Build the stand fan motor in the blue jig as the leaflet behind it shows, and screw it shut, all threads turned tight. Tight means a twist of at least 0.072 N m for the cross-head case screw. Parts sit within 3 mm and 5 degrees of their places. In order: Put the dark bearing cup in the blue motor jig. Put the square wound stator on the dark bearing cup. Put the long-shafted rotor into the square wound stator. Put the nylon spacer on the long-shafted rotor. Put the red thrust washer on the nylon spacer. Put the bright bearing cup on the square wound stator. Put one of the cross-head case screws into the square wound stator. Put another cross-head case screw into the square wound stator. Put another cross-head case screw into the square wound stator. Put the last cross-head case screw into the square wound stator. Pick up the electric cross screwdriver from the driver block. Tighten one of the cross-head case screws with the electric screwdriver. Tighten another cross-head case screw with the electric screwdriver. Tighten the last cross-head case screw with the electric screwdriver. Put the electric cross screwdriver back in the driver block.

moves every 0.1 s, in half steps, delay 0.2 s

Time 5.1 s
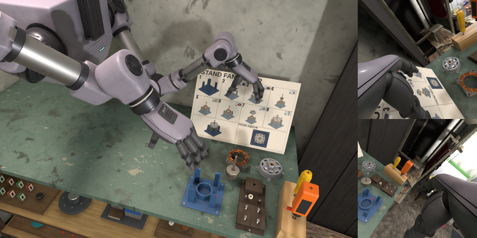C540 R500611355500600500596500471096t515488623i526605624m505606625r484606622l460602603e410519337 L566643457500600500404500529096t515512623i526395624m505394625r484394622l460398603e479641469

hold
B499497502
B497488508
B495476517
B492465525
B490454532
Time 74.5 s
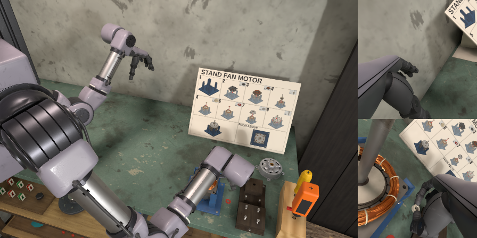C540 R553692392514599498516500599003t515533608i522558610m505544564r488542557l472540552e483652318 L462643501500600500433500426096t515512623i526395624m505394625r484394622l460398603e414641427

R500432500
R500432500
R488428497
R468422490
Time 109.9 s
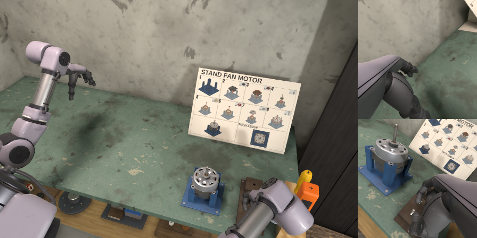C540 R558690358480598501502500600009t516530608i522563610m505543575r489540566l473538560e504629290 L407643465500600500456500410096t515512623i526395624m505394625r484394622l460398603e381641381

hold
R500506503
R502514506502500499500t500501500i500498500
R501518504t500505500i500495500
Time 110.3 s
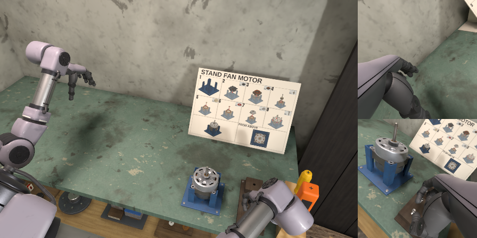C540 R558690358479598500502500600009t516530608i522563610m505543575r489540566l473538560e504629291 L407643465500600500456500410096t515512623i526395624m505394625r484394622l460398603e381641381

R501518502
Ri500495500
R500504500t500502500i500495500
Rt500502500i500495500
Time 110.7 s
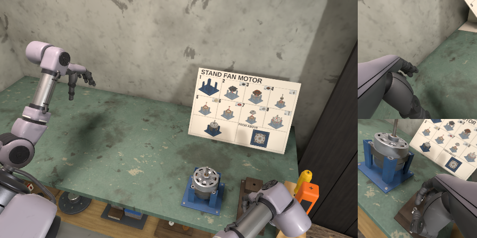C540 R559694359479598501502499600002t516534608i522559610m505543575r489540566l473538560e503630293 L407643465500600500456500410096t515512623i526395624m505394625r484394622l460398603e381641381

Rt500503500i500495500
Rt500503500i500495500
Rt500499500i500499500
Rt500502498i500497497m500500498r500500499l500500498
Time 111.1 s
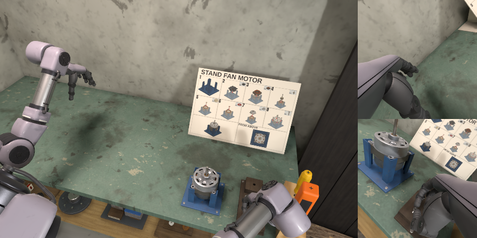C540 R559694359479598501502499600000t516536609i521554610m505543575r489540566l473538560e503630294 L407643465500600500456500410096t515512623i526395624m505394625r484394622l460398603e381641381

Rt501504497i500497497m500500497r500500497
Rt501506498i500496498m500500497l500500497
Rm500500497r500500497
Rm500500497r500500497l500500498
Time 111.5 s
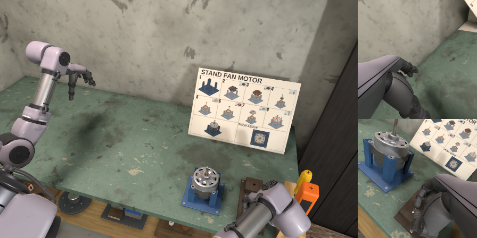C540 R559694359479598501502500600000t515535608i521553609m505544572r489540564l473538558e503630293 L407643465500600500456500410096t515512623i526395624m505394625r484394622l460398603e381641381

Rm500500497l500500498
Rm500500497r500500497l500500498
hold
R500500500m500500497r500501498l500501498
R500492500
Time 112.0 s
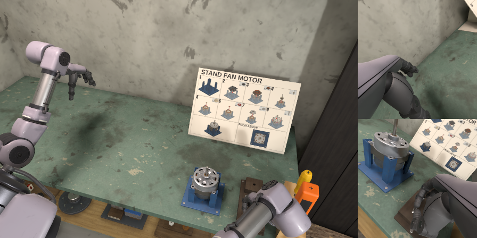C540 R559694359479598501502499600000t516536609i521553610m505544568r489540560l473538555e503630293 L407643465500600500456500410096t515512623i526395624m505394625r484394622l460398603e381641381

R498480501
R498462501i500495497m500501498r500501499l500501499
R497448505500498500500
R490434516500496500500
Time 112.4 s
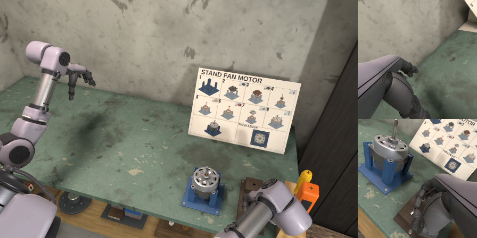C540 R559691359480598501502500600000t516536609i521553610m505544565r488541558l473539553e504630292 L407643465500600500456500410096t515512623i526395624m505394625r484394622l460398603e381641381

R480428532500494500500
R470434551501490502500
R460446568501488502500
R452462577500488500500
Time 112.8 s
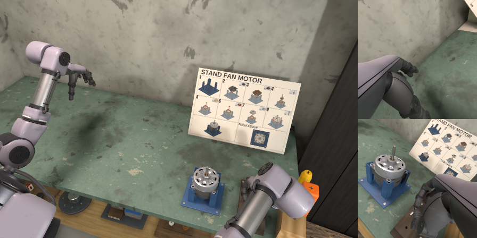C540 R556677364480598500499500600000t516536609i521553610m505545564r488542557l472539553e505627288 L407643465500600500456500410096t515512623i526395624m505394625r484394622l460398603e381641381

R449472582500488500500
R452478580500490503500
R454482576500490500500
R464502557500492500500
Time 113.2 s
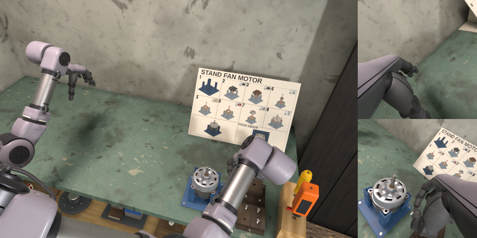C540 R546669380480598499490499599000t516536609i521553610m505545564r488542557l472539553e503630299 L407643465500600500456500410096t515512623i526395624m505394625r484394622l460398603e381641381

R476524536
R489530517500498500500
R498524507
R501514502
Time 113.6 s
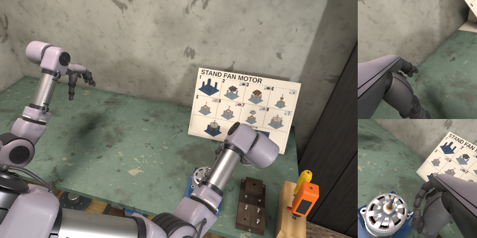C540 R539670391479598498486499599000t516536609i521553610m505545564r488542557l472539553e498634312 L407643465500600500456500410096t515512623i526395624m505394625r484394622l460398603e381641381

hold
hold
hold
R497506500496500495500
R496510498494500492500
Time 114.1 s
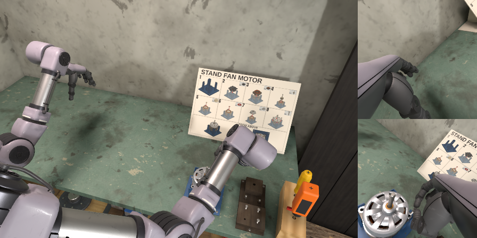C540 R539673392480598498485499599000t516536609i521553610m505545564r488542557l472539553e497634314 L407643465500600500456500410096t515512623i526395624m505394625r484394622l460398603e381641381

R494512500
R500514500
R500518500
R498518501
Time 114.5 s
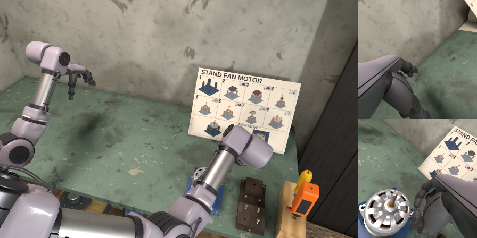C540 R538675391483598495485503599000t516536609i521553610m505545564r488542557l472539553e496636314 L407643465500600500456500410096t515512623i526395624m505394625r484394622l460398603e381641381

R500512500
hold
R502500499499500498500
R500500500
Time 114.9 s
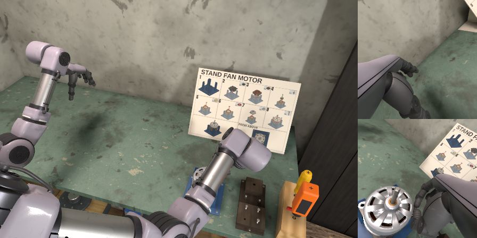C540 R538678391483598495485503599000t516536609i521553610m505545564r488542557l472539553e495636314 L407643465500600500456500410096t515512623i526395624m505394625r484394622l460398603e381641381

hold
Rt501504498i500496498
R500498500t500501499i500499499
Rt500499500i500501500
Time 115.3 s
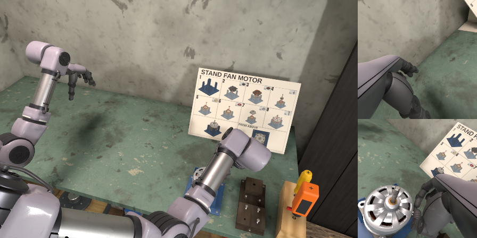C540 R538678391483598494485503599000t516536609i521553610m505545564r488542557l472539553e495637315 L407643465500600500456500410096t515512623i526395624m505394625r484394622l460398603e381641381

R500498500
Rt500499500i500502500
Rt500496500i500505500m500499504r500499503l500499502
Rt500495500i501507500m500499507r500499505l500499504
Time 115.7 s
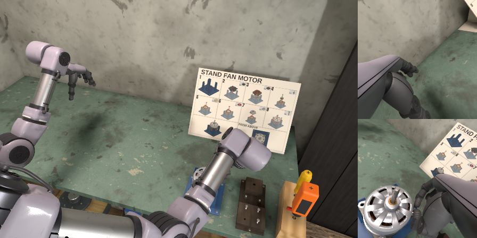C540 R538678391483598494485503599000t515535609i521554610m505545564r488542557l472539553e495636315 L407643465500600500456500410096t515512623i526395624m505394625r484394622l460398603e381641381

Rt500497500m500499507r500499506l500499505
Rm500500506r500499505l500499504
R500498500r500499504l500499503
R500490500
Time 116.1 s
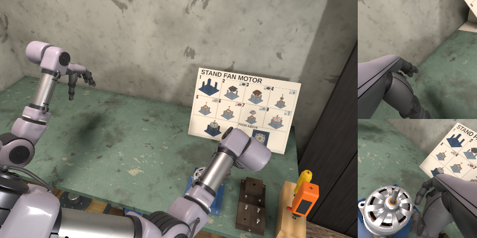C540 R538678391483598494485503599006t515531609i522560610m505543570r489541562l473538556e495636315 L407643465500600500456500410096t515512623i526395624m505394625r484394622l460398603e381641381

R503482497m500500501
R515482490502500496500t500499500i500502500
R529488478502500490500
R543504464503500482500
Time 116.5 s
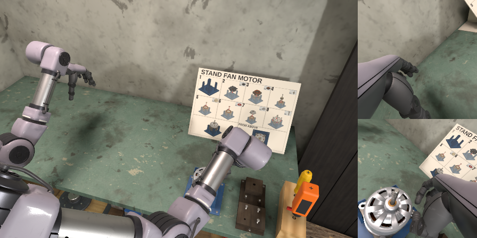C540 R538676391484598494485503599006t515531609i522561610m505544573r489540566l473537559e495636314 L407643465500600500456500410096t515512623i526395624m505394625r484394622l460398603e381641381

R554516452505502475500
R555522451505502469500
R552520453507502465500
R549520456507502465500
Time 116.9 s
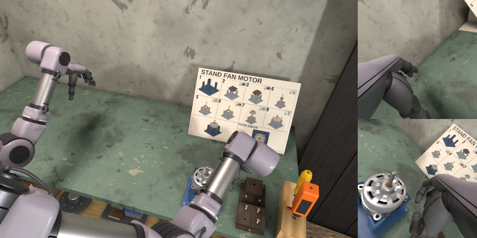C540 R548676384496600497486503599008t515530609i522563610m505543574r489540566l473537559e498635306 L407643465500600500456500410096t515512623i526395624m505394625r484394622l460398603e381641381

R549522456506502466500
R555522454506502464500
R554522455506502466500
R545528460505502472500
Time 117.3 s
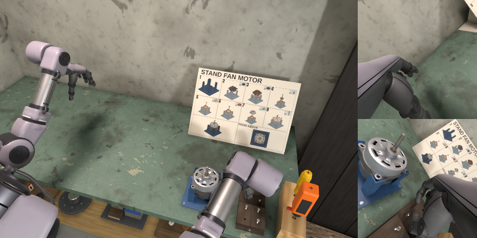C540 R560680375521598501488501599008t515530609i522563610m505543574r489540566l473537559e498636293 L407643465500600500456500410096t515512623i526395624m505394625r484394622l460398603e381641381

R532532470505502481500
R517532483501500489500
R506526495
R501516502502500499500
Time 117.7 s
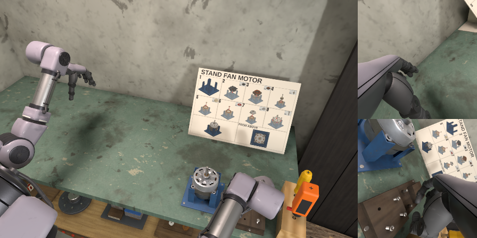C540 R571687366541591504490500599008t515530609i522563610m505543574r489540566l473537559e497636285 L407643465500600500456500410096t515512623i526395624m505394625r484394622l460398603e381641381

hold
hold
hold
R500508500
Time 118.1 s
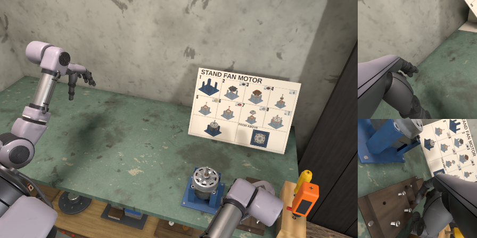C540 R571689366542591505489500599008t515530609i522563610m505543574r489540566l473537559e496637285 L407643465500600500456500410096t515512623i526395624m505394625r484394622l460398603e381641381

R502516499497500500500t500502500i500498500
R502518499t500506500i499494500
R500516500
R500510500i499494500
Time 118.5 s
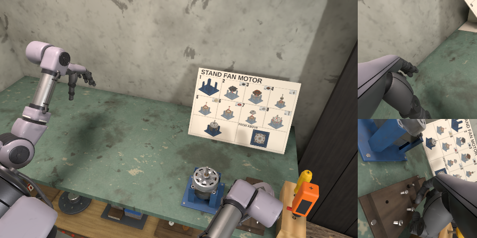C540 R571692366542591504489501599007t515531609i522562610m505543574r489540566l473537559e496637286 L407643465500600500456500410096t515512623i526395624m505394625r484394622l460398603e381641381

Ri499494499
Rt500502499i499494499
Rt500503500i499494500
Rt500501499i500499499
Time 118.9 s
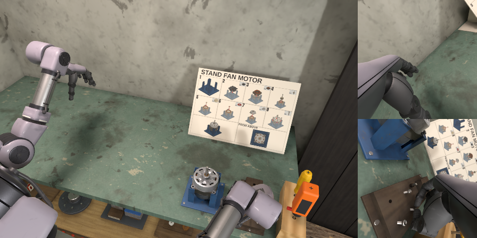C540 R571693366542591504489501599000t515536609i521554610m505543574r489540566l473537559e495638287 L407643465500600500456500410096t515512623i526395624m505394625r484394622l460398603e381641381

Rt501504497i500497497m500500498r500501498l500501498
Rm500500497r500500497l500500497
Rt501505497i499495497m500500497
Rt501505498m500500497r500500497l500500498
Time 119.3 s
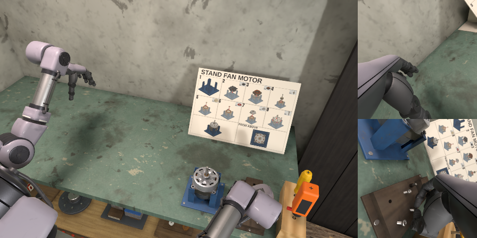C540 R571693366542591504489501599000t515536608i521554610m505544573r489540565l473538558e495638287 L407643465500600500456500410096t515512623i526395624m505394625r484394622l460398603e381641381

Rm500500497r500500497l500500498
Rm500500497l500500498
Rm500500497r500500497l500500498
hold
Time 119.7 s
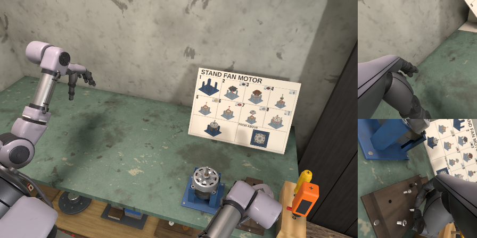C540 R571693366542591504489501599000t515536608i521554610m505544569r489540561l473538555e495638287 L407643465500600500456500410096t515512623i526395624m505394625r484394622l460398603e381641381

Rm500500497r500501498l500501498
R500498500
R500488500
R500476500m500501499r500501499l500501499
R494456500
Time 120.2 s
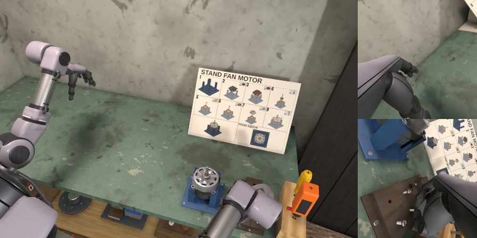C540 R571693366542591504489501599000t515536608i521554610m505544565r488541558l473538553e495638287 L407643465500600500456500410096t515512623i526395624m505394625r484394622l460398603e381641381

R485442497
R458440494
R430442491
R407454492501498502500
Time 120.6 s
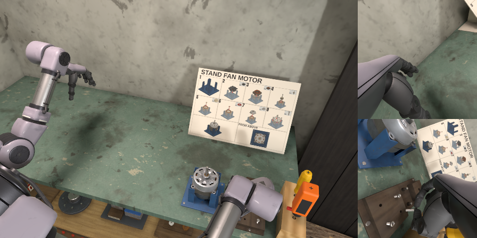C540 R569683365542590504489501599000t515536608i521554610m505545564r488542557l472539552e497635282 L407643465500600500456500410096t515512623i526395624m505394625r484394622l460398603e381641381

R398462497501496502500
R395468505
R395468515
R400468530498496501500
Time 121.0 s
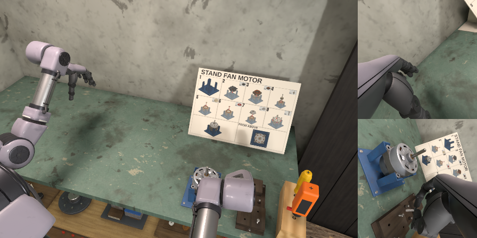C540 R549673364543590505488501599000t515536608i521554610m505545564r488542557l472539552e498629267 L407643465500600500456500410096t515512623i526395624m505394625r484394622l460398603e381641381

R405466543
R410472552501498502500
R418482551500498500500
R437510540
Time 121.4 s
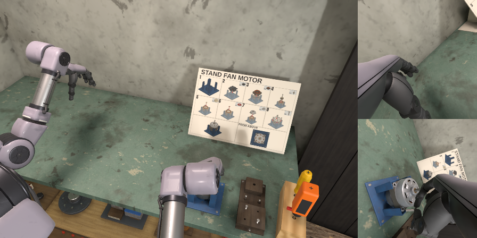C540 R528666371542590505486501599000t515536608i521554610m505545564r488542557l472539552e490638269 L407643465500600500456500410096t515512623i526395624m505394625r484394622l460398603e381641381

R461538528
R483544511
R494532502
R502516499
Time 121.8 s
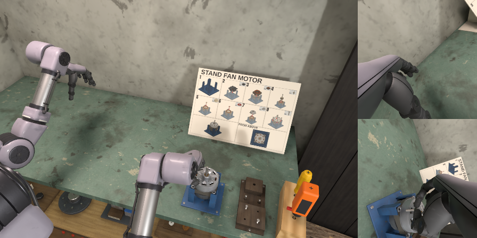C540 R516670379542591506485501599000t515536608i521554610m505545564r488542557l472539552e471655285 L407643465500600500456500410096t515512623i526395624m505394625r484394622l460398603e381641381

R500506500
hold
hold
R501504502501498502500
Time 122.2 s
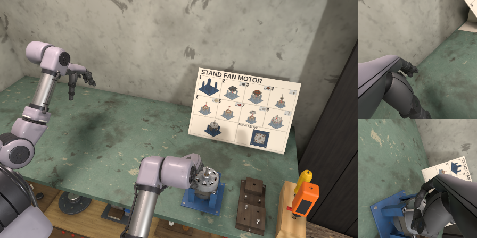C540 R516673379542590505485501599000t515536608i521554610m505545564r488542557l472539552e467656286 L407643465500600500456500410096t515512623i526395624m505394625r484394622l460398603e381641381

R504508505
R504510505
R501510504
R500514500
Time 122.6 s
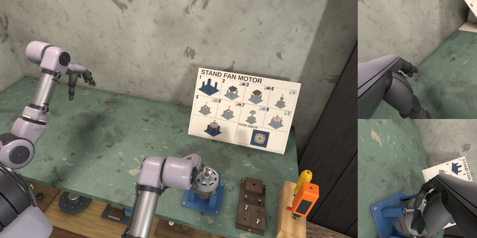C540 R516674379542591506484500599000t515536608i521554610m505545564r488542557l472539552e468656286 L407643465500600500456500410096t515512623i526395624m505394625r484394622l460398603e381641381

R500518500
R500520500
R500518500
R500510500
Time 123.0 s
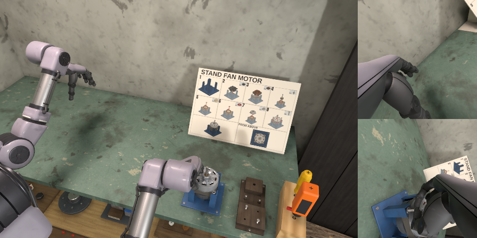C540 R516677380542591506484500599000t515536608i521554610m505545564r488542557l472539552e466657286 L407643465500600500456500410096t515512623i526395624m505394625r484394622l460398603e381641381

hold
R500500500
hold
Rt502504499
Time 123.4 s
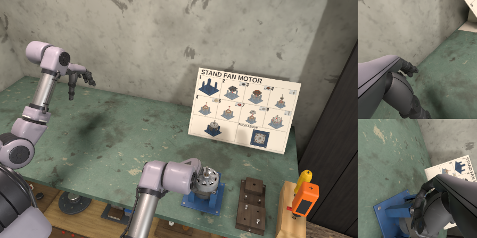C540 R516679380542591506484500599000t515536608i521553610m505545564r488542557l472539552e465657286 L407643465500600500456500410096t515512623i526395624m505394625r484394622l460398603e381641381

R500498500t501501499i500498499
Rt500499500i500501500
R500498500
Rt499499500i500502500
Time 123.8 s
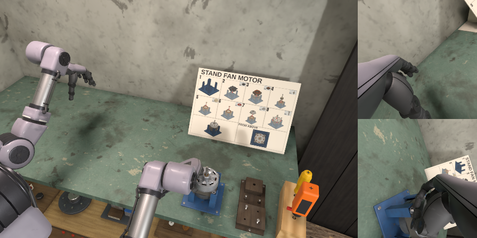C540 R516679380542591506484500599000t515536609i521553610m505545564r488542557l472539552e465657286 L407643465500600500456500410096t515512623i526395624m505394625r484394622l460398603e381641381

Rt500497500i501505500m500499503r500499502l500499502
Rt500495500i501507500m500499506r500499505l500499504
Rt501497500m500500506r500498506l500498505
Rm500500506r500499506l500499505
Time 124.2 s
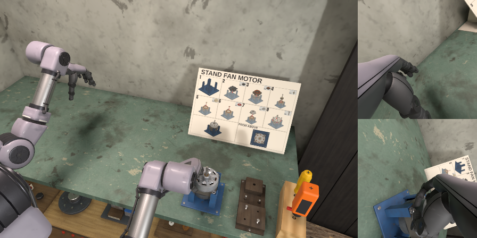C540 R516679380542591506484500599002t515534609i522557610m505544566r488541558l473539553e465657286 L407643465500600500456500410096t515512623i526395624m505394625r484394622l460398603e381641381

R500498500m500500504
R500488500m500500503l500500502
R502474499500502500500t500499500i500501500m500500502r500500501l500500501
R505460496500504500500t500498500i500502500l500500501
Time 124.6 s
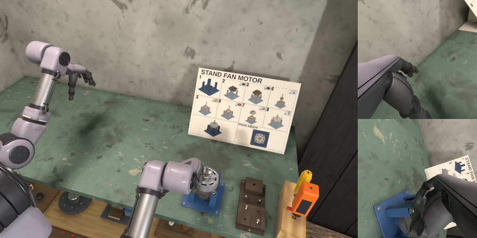C540 R516678380542591506484500599006t516531609i522561610m505544573r489540565l473537558e465657286 L407643465500600500456500410096t515512623i526395624m505394625r484394622l460398603e381641381

R514452488500508500500
R534460469500514500500
R554474449500518500500
R568492438500524500500
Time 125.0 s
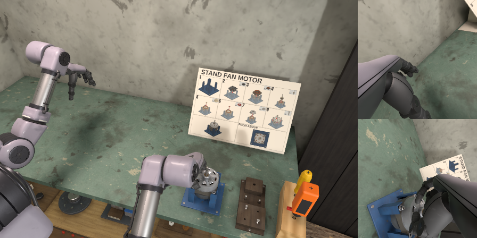C540 R518669378542591505489500599009t516530608i522563610m505544574r489540566l473537559e470655285 L407643465500600500456500410096t515512623i526395624m505394625r484394622l460398603e381641381

R575502437500528500500
R579510444500530500500
R589510451500534500500
R593510464500534500500
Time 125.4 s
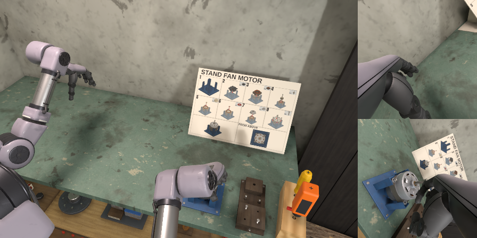C540 R533668364542591496508500600009t516530608i522563610m505544574r489540566l473537559e486641268 L407643465500600500456500410096t515512623i526395624m505394625r484394622l460398603e381641381

R597510473500534497500
R598516483500532497500
R592530491500530500500
R574548495500526500500
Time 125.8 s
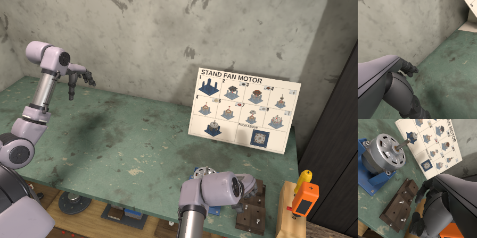C540 R556671356539591485535500594009t516530608i522563610m505544574r489540566l473537559e494633268 L407643465500600500456500410096t515512623i526395624m505394625r484394622l460398603e381641381

R553564497500522497500
R528568500500516497500
R511560501499510498500
R501544502499506498500
